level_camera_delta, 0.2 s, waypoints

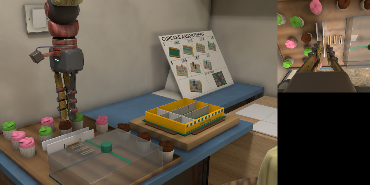R -193 286 795, 0 100 0, 70 0 -71, 14. Camera 393, 0 28 96, 100 0 0

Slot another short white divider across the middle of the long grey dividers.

R500511502
